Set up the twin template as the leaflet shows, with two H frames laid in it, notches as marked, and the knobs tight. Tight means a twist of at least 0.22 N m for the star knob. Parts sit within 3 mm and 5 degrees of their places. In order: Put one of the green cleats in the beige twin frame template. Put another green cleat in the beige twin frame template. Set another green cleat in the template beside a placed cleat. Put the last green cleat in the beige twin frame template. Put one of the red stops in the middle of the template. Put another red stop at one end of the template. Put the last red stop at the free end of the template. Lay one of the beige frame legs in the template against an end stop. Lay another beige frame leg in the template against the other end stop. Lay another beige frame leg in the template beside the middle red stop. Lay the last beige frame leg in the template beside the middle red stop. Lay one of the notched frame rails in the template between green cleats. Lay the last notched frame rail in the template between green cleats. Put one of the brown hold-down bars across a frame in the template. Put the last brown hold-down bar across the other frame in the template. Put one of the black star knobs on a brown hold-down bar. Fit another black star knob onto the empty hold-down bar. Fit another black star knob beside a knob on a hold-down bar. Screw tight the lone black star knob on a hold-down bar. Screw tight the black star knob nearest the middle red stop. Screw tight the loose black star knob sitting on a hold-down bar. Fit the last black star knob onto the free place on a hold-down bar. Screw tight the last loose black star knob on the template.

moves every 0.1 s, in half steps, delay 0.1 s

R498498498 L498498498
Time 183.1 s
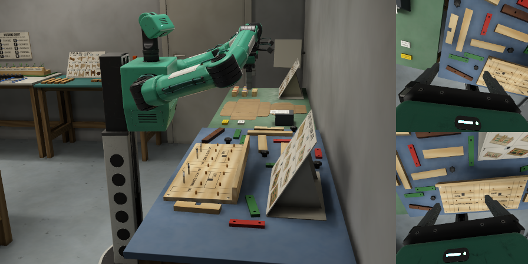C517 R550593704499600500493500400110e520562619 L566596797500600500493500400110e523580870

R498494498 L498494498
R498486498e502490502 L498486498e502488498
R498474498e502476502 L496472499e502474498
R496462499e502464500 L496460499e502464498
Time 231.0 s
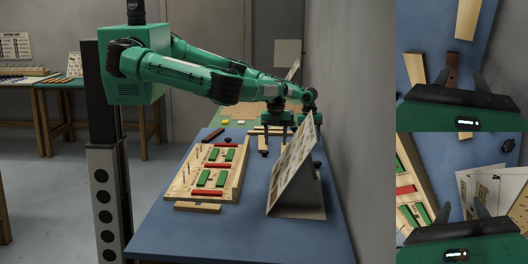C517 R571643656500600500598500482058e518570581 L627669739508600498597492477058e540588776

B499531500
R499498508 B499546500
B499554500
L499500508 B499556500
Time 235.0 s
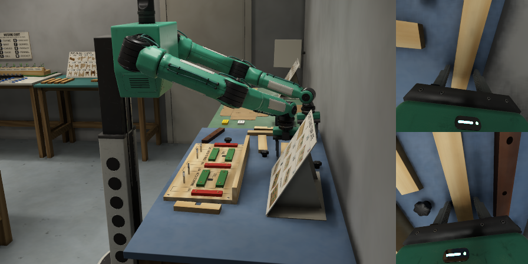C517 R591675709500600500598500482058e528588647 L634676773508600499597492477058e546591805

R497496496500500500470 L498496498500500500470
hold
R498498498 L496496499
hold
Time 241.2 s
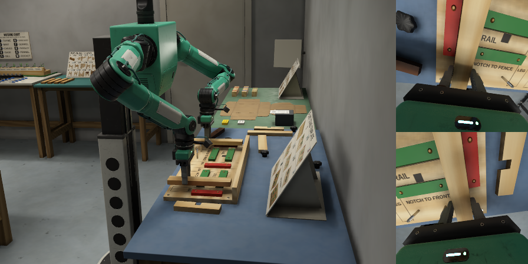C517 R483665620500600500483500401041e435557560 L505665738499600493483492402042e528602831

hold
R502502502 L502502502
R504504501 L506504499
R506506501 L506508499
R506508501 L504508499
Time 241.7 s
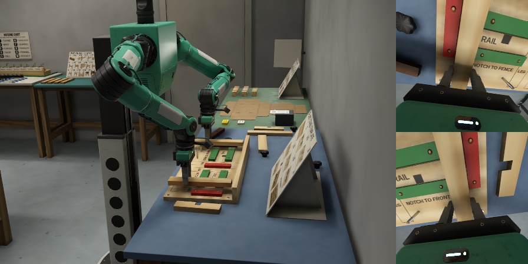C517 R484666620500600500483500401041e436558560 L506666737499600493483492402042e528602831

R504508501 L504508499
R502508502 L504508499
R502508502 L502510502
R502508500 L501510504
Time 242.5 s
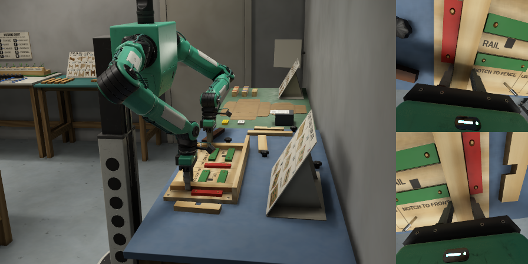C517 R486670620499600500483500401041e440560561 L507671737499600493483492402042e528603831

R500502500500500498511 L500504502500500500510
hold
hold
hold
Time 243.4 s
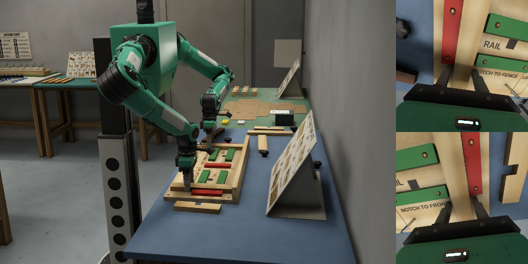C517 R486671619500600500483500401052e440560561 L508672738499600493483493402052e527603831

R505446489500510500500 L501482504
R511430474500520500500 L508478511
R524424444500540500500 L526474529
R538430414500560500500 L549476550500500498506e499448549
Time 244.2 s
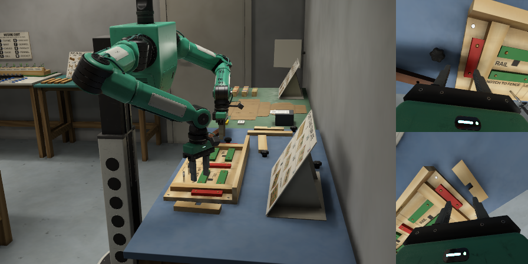C517 R498651593500600501428500431052e422553561 L525665754499600494483494402058e525589845

R526498438498544500500 L595498590
R513498466498524498500 L596498592504500499500e477454540
R505498489498510498500 L596500592e484456531
L595502588504500497500
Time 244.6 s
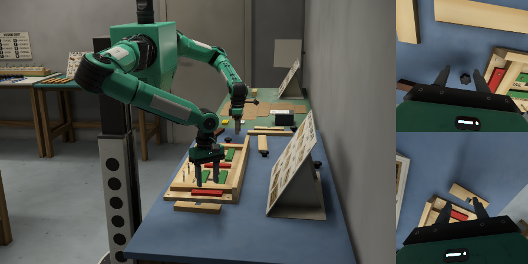C517 R503651581500600500411500453052e423552561 L546665772499600496483496402058e519579857

L596506592
L591510588504500499500
L586512581
R498498500 L574514568
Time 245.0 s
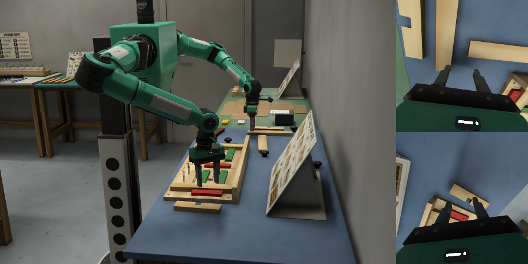C517 R504651581500600500411500454052e424552561 L566667791499600499483499402058e516574861

L551512549502500498500
L526506527
L510500511
hold
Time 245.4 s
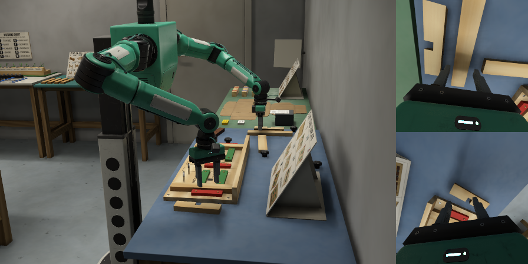C517 R504651581500600500411500454052e424552561 L575669800500600499483499402058e517574860

L498498500
hold
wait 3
L498498498
hold
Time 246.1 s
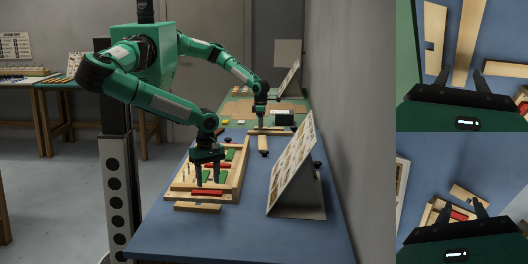C517 R504651581500600500411500454052e424552561 L575669800500600500483500402058e517574860

hold
hold
L498510502
L499522504
L499530504
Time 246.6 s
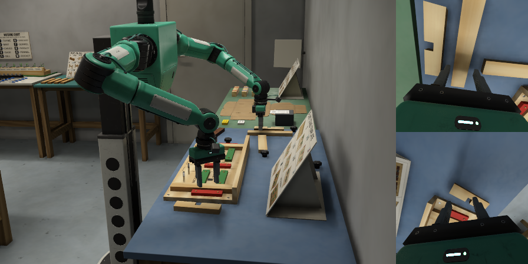C517 R504651581500600500411500454052e424552561 L575670800500600500483500402058e517574860

L498532502e510510488
L496522501
hold
hold
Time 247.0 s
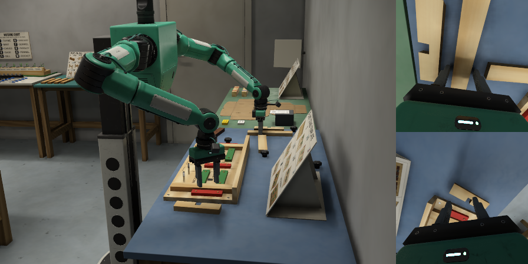C517 R504651581500600500411500454052e424552561 L575676800500600500482500402058e518576859

L498498502500498500470
hold
L498498500500500500500
L498498500
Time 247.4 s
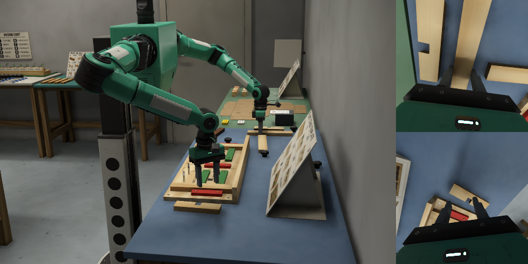C517 R504651581500600500411500454052e423552561 L575676800500600500483500401042e518576859

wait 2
L498494502
L498490500
L495476497
L490464489
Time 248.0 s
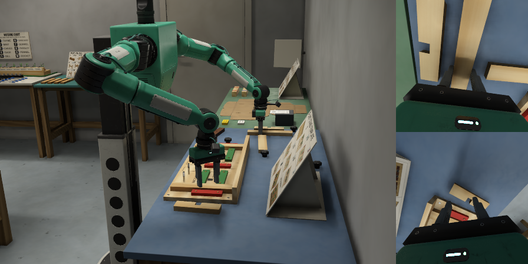C517 R504651581500600500411500454052e424552561 L575675800500600500483500401041e518576859

L475454467
L457450441
L440450418
L428450401e525500478
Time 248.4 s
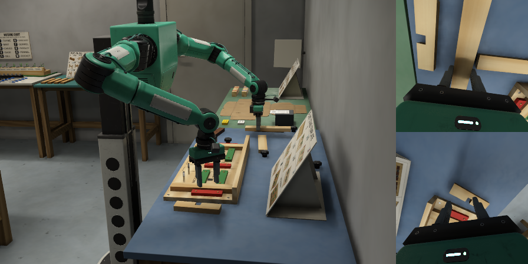C517 R504651581500600500411500454052e423552561 L571667793500600500483500401041e517573860

L422454394e534506469
L420460392e539514460
L420474392e545526447
L422486394e550530436
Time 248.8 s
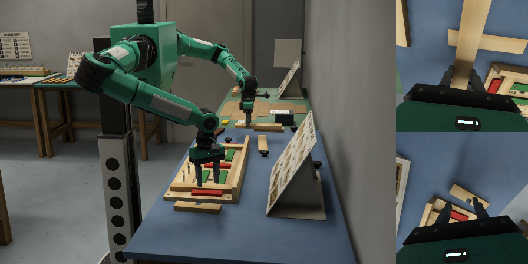C517 R504651581500600500411500454052e424552561 L555657771501600500483500401041e523575855

L420494392
L423498396500500500500
L423498396
L422498394
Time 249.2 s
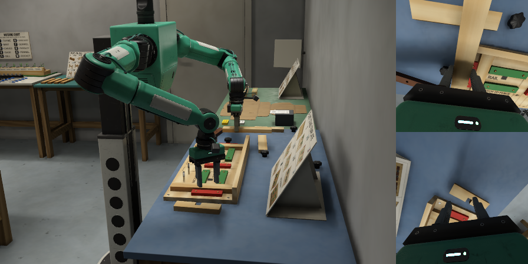C517 R504651581500600500411500454052e424552561 L539656749500600500483500401041e533583840

L422498394e541544387
L423498396
L422498394
L420500394
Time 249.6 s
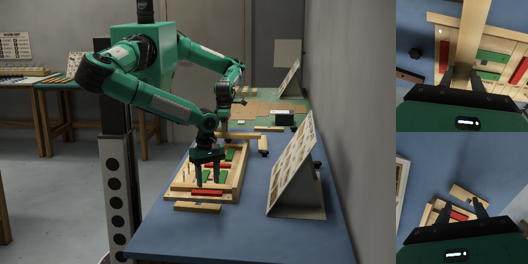C517 R504651581500600500411500454052e424552561 L523655726500600500483500401041e542593816

L423498396
L425500395e497534367
L428502401e488528372
L435506412e480526388
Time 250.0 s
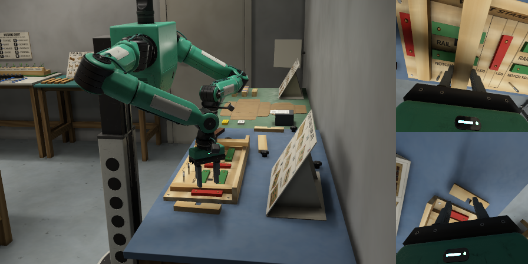C517 R504651581500600500411500454052e424552561 L507656703500600500483500401041e543602788

L453514438
L473522467
L488526490
L496528499
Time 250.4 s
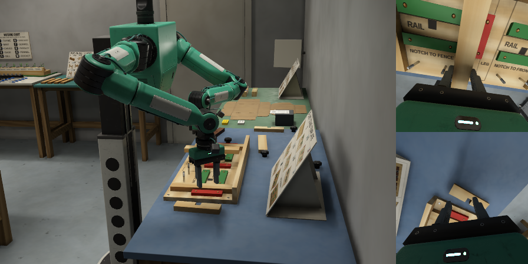C517 R504652581500600500411500454052e424552561 L497659688500600500483500401041e539607772

L500526502
L498522502
L498512502
L498504500
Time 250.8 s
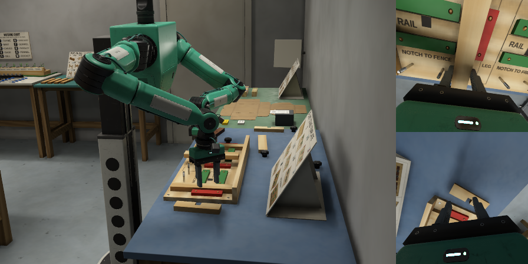C517 R504651581500600500411500454052e424552561 L497665688500600500483500401041e537610772

L498500502500500500500
L498498502
hold
hold
hold
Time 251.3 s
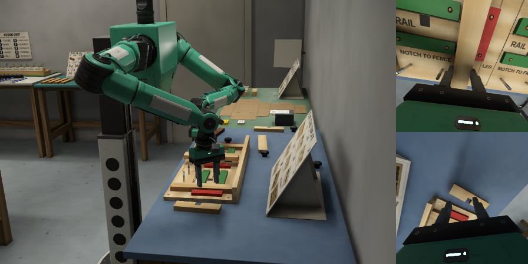C517 R504651581500600500411500454052e424552561 L496666688500600500483500401041e537610772

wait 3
L501500504
L504504501
L504506501
L504508501
L504508501
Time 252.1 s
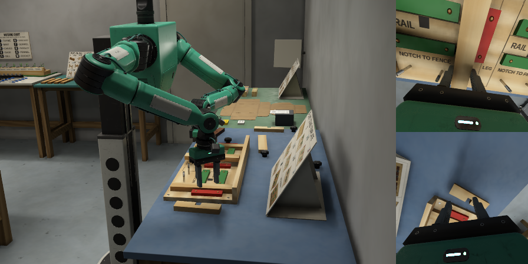C517 R504651581500600500411500454052e424552561 L497667688500600500483500401041e537610772

L504508501
L502508502
L502508500
L500510500
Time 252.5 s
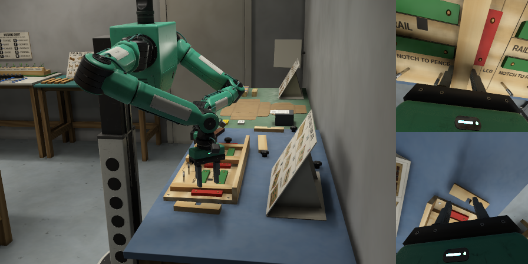C517 R504651581500600500411500454052e424552561 L498669688500600500483500401041e536611773

L500510500
L500508500
L500504500
L498502500500500500514
